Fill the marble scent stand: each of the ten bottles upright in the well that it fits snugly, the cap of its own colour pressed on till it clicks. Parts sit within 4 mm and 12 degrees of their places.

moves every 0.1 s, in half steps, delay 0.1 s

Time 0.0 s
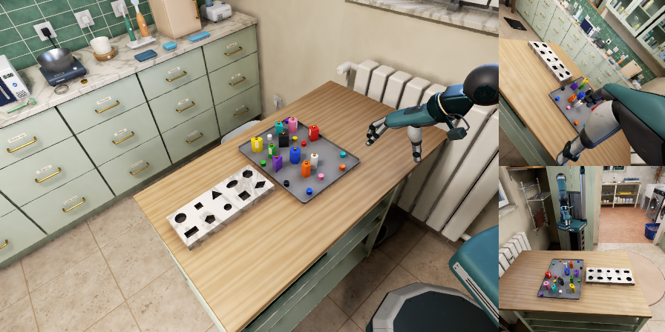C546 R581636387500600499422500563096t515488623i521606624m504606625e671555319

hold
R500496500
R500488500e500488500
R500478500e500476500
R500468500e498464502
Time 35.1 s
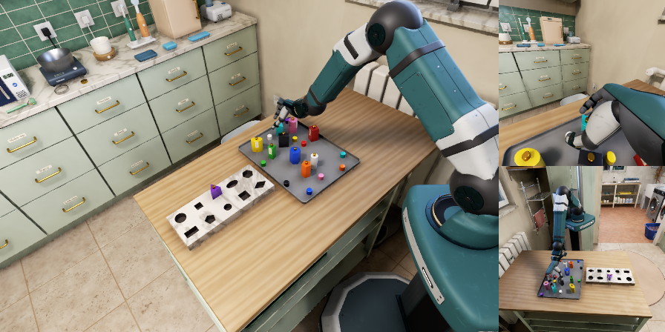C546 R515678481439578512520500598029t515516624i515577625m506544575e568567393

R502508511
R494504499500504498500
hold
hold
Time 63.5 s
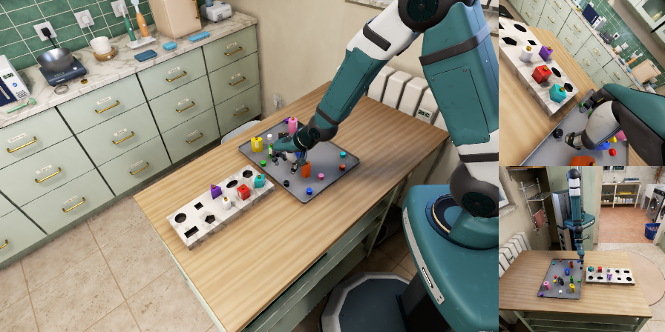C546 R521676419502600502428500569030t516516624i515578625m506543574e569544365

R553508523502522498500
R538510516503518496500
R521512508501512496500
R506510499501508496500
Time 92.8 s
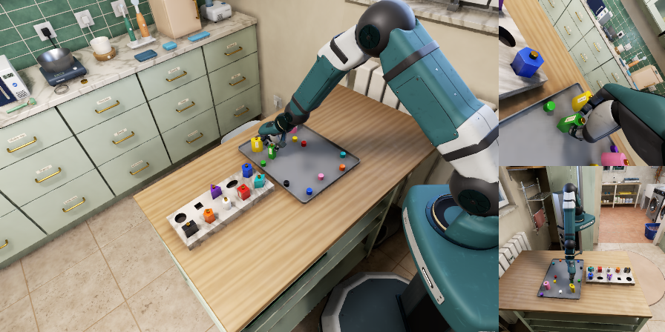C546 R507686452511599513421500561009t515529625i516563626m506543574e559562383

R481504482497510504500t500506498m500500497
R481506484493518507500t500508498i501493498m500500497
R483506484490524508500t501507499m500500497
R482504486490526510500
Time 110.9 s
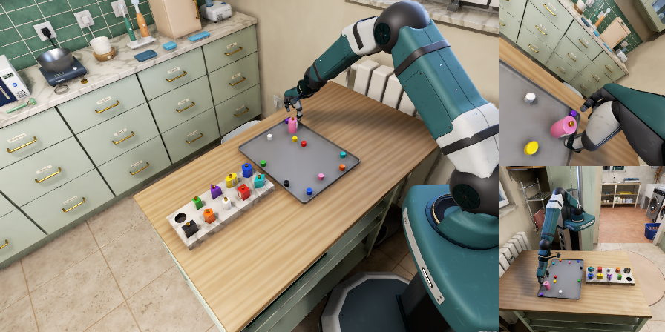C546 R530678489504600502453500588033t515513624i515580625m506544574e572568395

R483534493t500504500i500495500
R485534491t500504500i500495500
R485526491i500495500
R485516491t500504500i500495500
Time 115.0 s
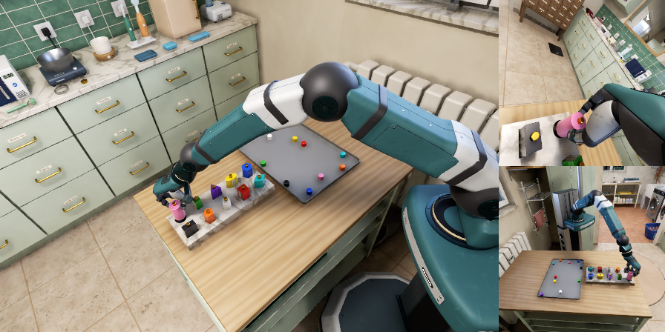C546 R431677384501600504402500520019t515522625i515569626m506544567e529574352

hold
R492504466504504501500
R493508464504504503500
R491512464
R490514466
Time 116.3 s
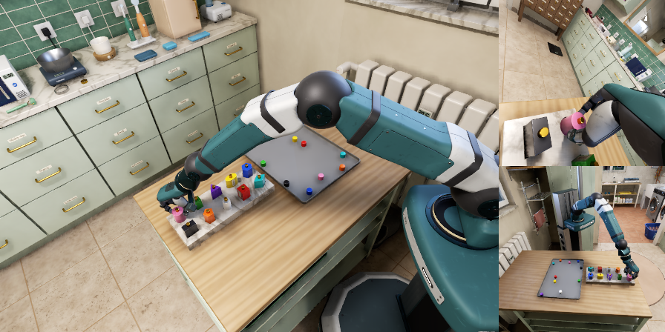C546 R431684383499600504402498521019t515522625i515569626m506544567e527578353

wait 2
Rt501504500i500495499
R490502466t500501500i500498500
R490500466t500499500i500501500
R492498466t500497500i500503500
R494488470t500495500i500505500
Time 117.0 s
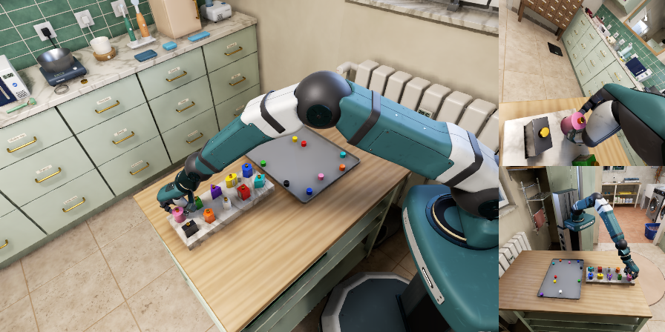C546 R431684383499600504402498521021t515521625i515571626m506544567e527578353

R498474477504506499500t500495500i500507500m500500503
R511464494502510498500t500498500i500504500m500500505
R528462514500516498500i500502499m500500506
R546468538498524498500
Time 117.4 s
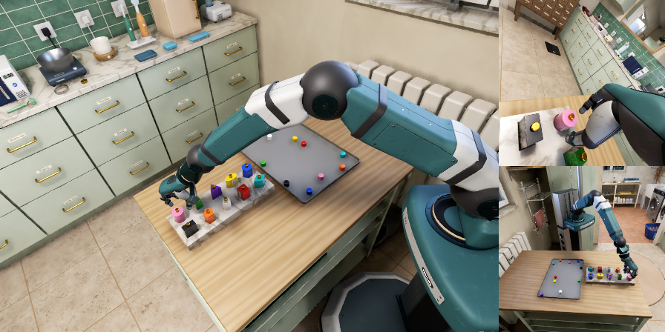C546 R435678389499600503403499526028t515517625i515576626m506544571e531572354

R560476557496530499500m500500503
R568486570494536499500
R570492577492540500500i500499500
R572498579492542500500
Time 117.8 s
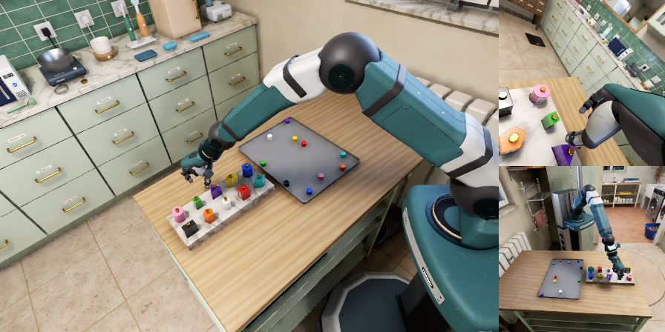C546 R451674408498600497412500547028t515517625i515576625m506544574e540565362

R572500581492544500500
R571502583489546502500
R571502585489548504500
R573502586491548504500
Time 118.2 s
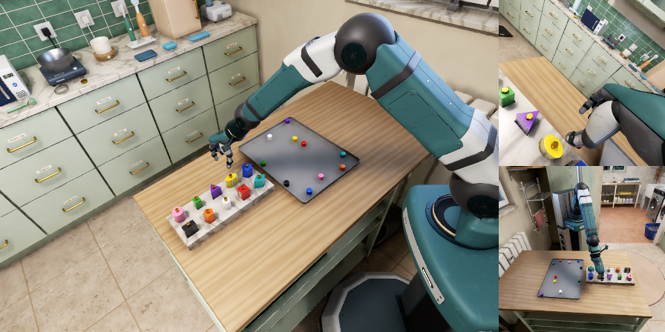C546 R469674430493599488431504572027t515517625i515576625m506544574e548562371

R572500588491548506500
R574502588493548507500
R574504590493546507500
R574506590494546509500
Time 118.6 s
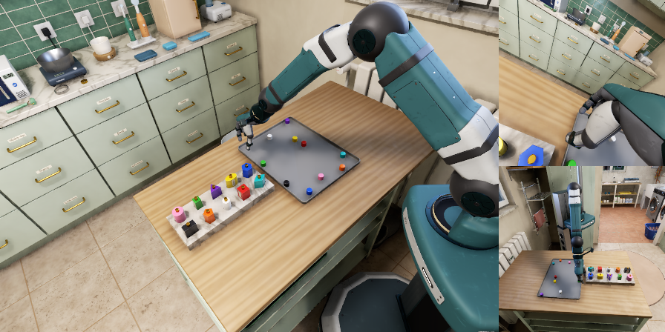C546 R487674452482597484458507590027t515517625i515576625m506544574e556562380

R574508590494546509500
R574510592496544509500
R576514592496542509500
R574518592498538508500
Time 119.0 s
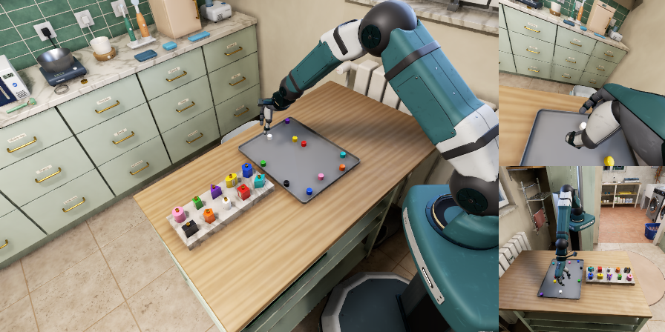C546 R505676473469594487487510599027t515517625i515576625m506544574e564565389

R572522588500536508500
R564528578501530506500
R554534568501524504500
R539538550502518502500
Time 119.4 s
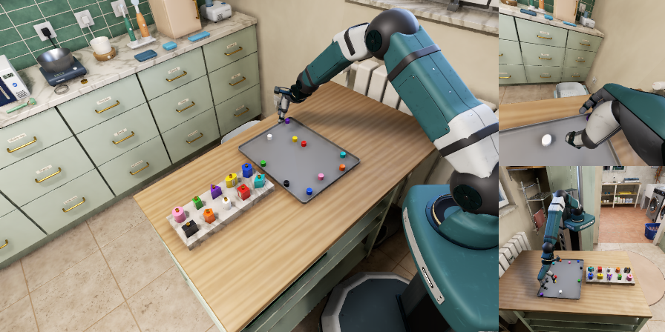C546 R520681492462592493508511599027t515517625i515576625m506544574e570573398

R528540534502512500500
R511536516
R499528504
R493516495
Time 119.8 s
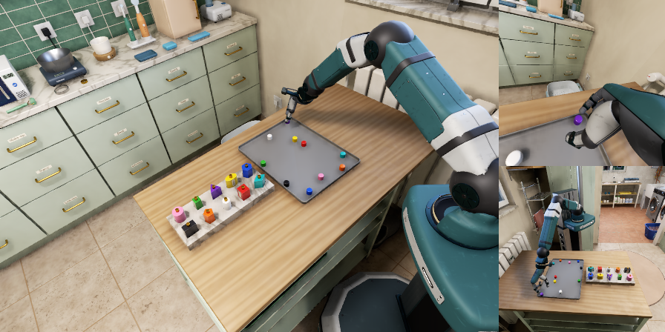C546 R526688498461592495513511599027t515517625i515576625m506544574e571579402

R491506492500502498500
hold
hold
R483510493500488488500
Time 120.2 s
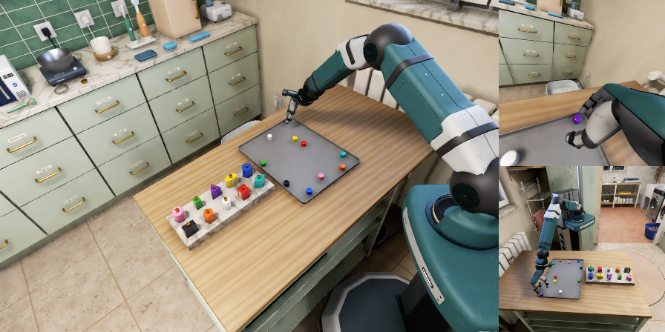C546 R526689498461592495513511599027t515517625i515576625m506544574e572580403

R483518493500478480500
R483520493499482484500
R486512489
R490506480
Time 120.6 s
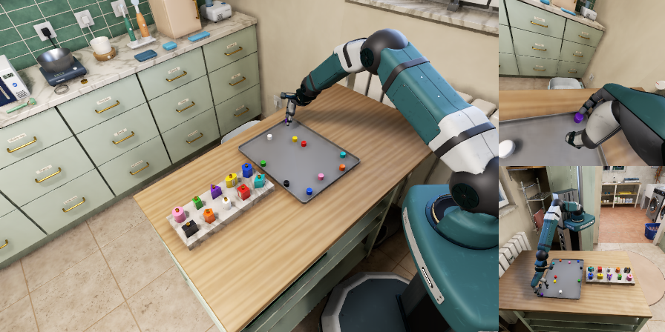C546 R526692499470595490502511599027t515517625i515575625m506544574e571583404

R491506474
R492506470
R492506470
R491498476498500498500
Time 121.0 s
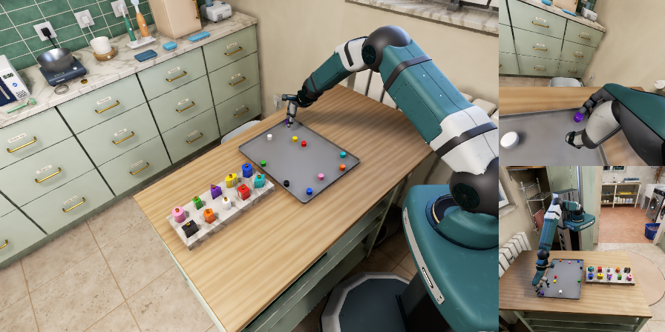C546 R527692495470595491502510599027t515517625i515576625m506544574e571580403

R487492483
R485492493502500498500
R487496502508500500500
R488500508512500502500
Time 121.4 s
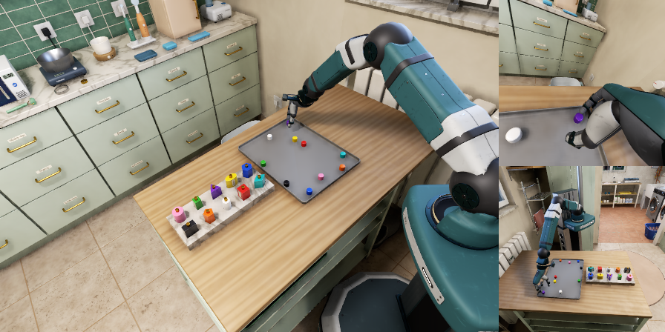C546 R527690495470595492501509600027t515517625i515576625m506544574e571579402

R490502510514500503500
R488502508512500500500
R489500504510500500500
hold
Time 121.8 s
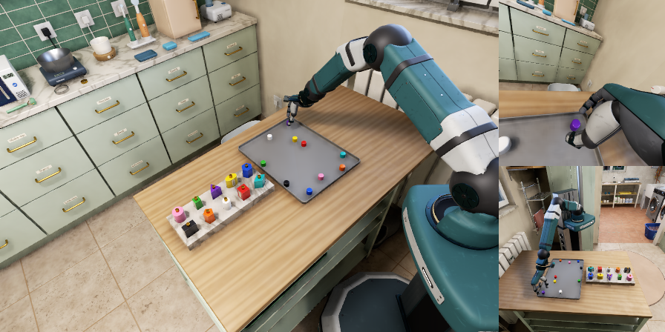C546 R527690499469595499500501600027t515517625i515576625m506544574e572581403

hold
hold
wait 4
R487512491t500506499i500496500
R489526494
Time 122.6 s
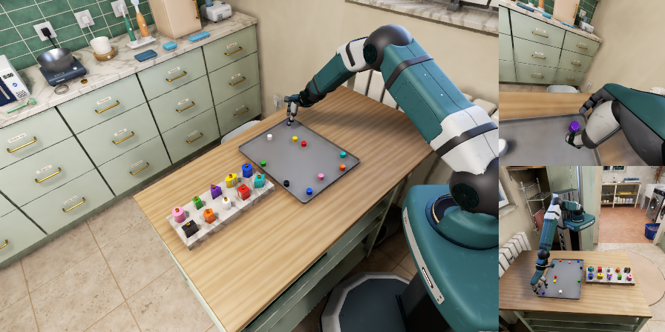C546 R528691499469595500500500600026t515518625i515575625m506544574e572581403

R489528492t500505500i500496500
R487522491t500503500i500496500
R487510491t500503500i500496500
Rt500504500i500496500
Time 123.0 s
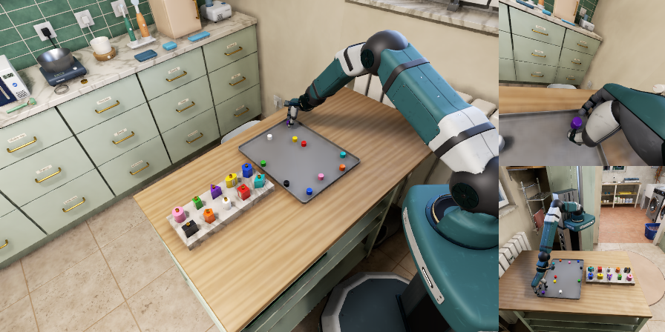C546 R528696500469595500500500600018t515524624i515570625m506544574e571585405

Ri500496500
Rt500503500i500496500
Rt500504500i500496500
Ri500496500
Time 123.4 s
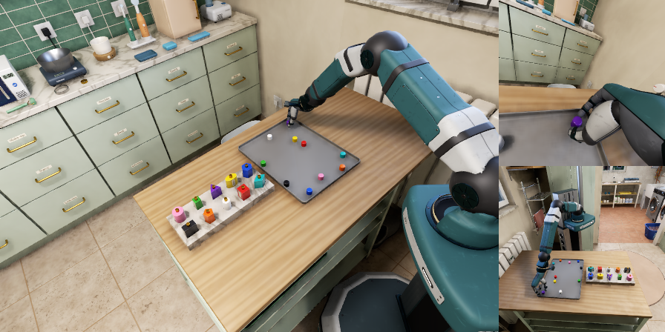C546 R528696500469595500500500600011t516528624i516565625m506544574e571585405

Rt500504500i500496500
Rt500504500i500496500
hold
R488498489t500503499i500496499
R486486489t500507498i501492498m500500497
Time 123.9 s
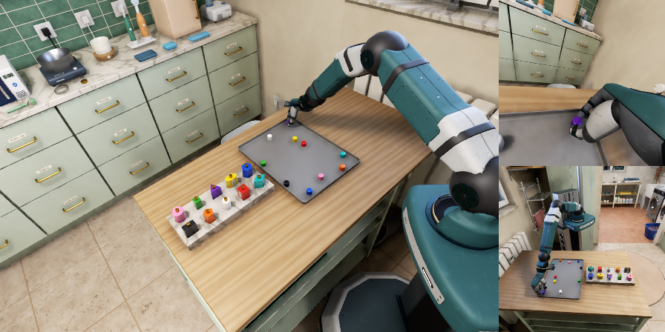C546 R528696500469595500500500600007t516531625i515562626m506544574e571584405

R483468484t501511497i502488496
R471450470500498498500i502489496m500500497
R458438453500494498500t501512496i502488496m500500497
R439438429500490498500m500500497
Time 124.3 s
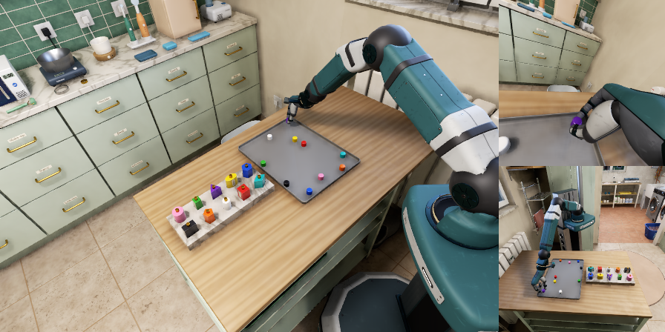C546 R526688497469595500499500600006t515531624i516560625m506544571e571576400

R422444407500486498500m500500497
R411456391500484498500t501512497m500500497
R405466383500482500500
R402476379500482498500m500500497
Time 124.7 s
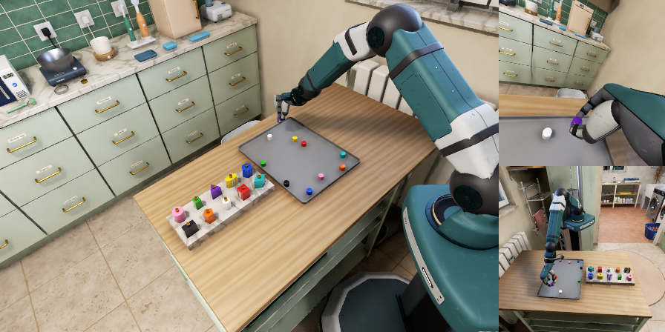C546 R512676477469595496486500599006t516532624i516561625m506544567e567564390

R398484376500480498500
R396488374500478498500m500500497
R397492372500478498500
R395496369500478498500
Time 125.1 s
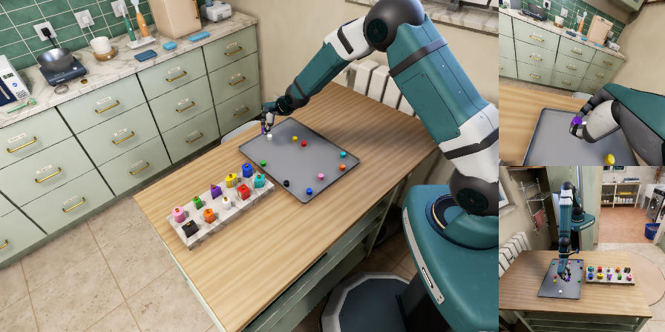C546 R497673458470595491472500596006t516532624i516561625m507544564e561559380

R396500367500478500500m500501499
R396500365500478500500
R398502364500478498500
R398502364502478498500
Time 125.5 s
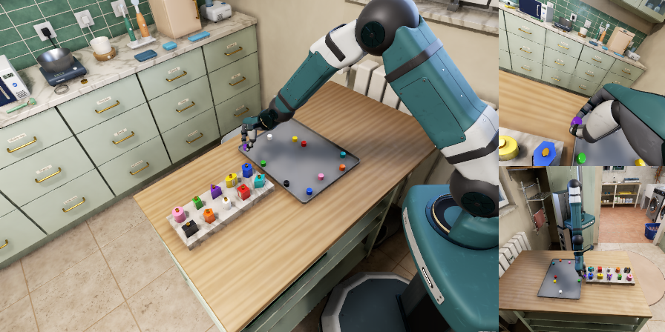C546 R481673436471595486456500590006t516532624i516561625m507545563e554557372

R402504367502480500500
R411506374502482500500
R420506386502484498500
R432506401502488498500
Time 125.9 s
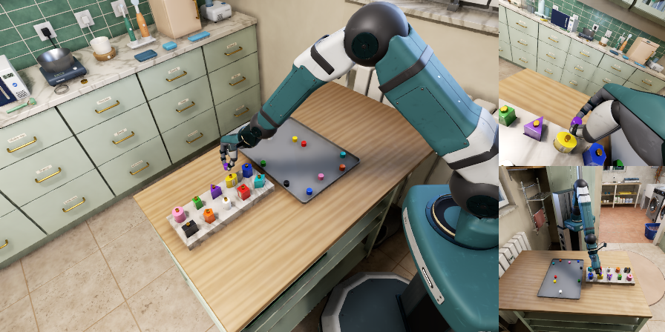C546 R466674416473595482443500582006t516532624i516561625m507545563e547559365

R444508413502492498500
R457512428502496498500
R468512443502498498500
R476508457
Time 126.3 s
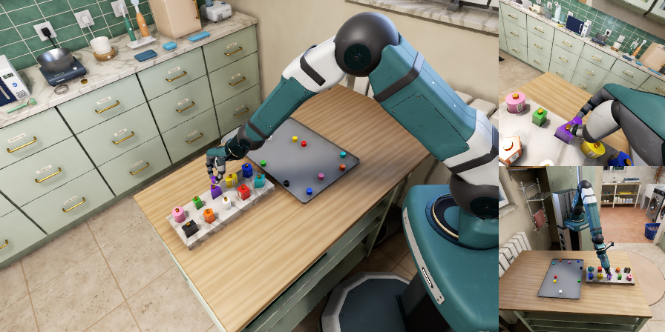C546 R459675406475595479437500577006t516532624i516561625m507545563e544560362

hold
hold
hold
R484504466
R485508464
